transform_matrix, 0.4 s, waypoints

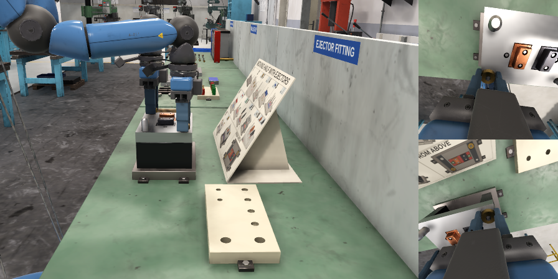R 570 -77 136, 1 0 -100, -10 -99 0, 29. L 475 93 137, 0 0 -100, -8 -100 0, 30. Base. Camera 588 -1006 398, 5 95 -31, 100 -4 2
right matrix: 0.995 -0.101 0.009 0.570 -0.101 -0.995 -0.003 -0.077 0.009 0.002 -1.000 0.136; gripper: 0.029
left matrix: 0.996 -0.085 -0.004 0.475 -0.085 -0.996 0.000 0.093 -0.004 0.000 -1.000 0.137; gripper: 0.030
base: 0.000 0.000 0.000

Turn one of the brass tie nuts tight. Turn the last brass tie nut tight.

right matrix: 0.602 -0.798 0.006 0.570 -0.798 -0.602 0.004 -0.077 0.000 -0.007 -1.000 0.136; gripper: 0.000
left matrix: 0.557 -0.830 -0.014 0.474 -0.830 -0.558 0.006 0.093 -0.013 0.009 -1.000 0.137; gripper: 0.000
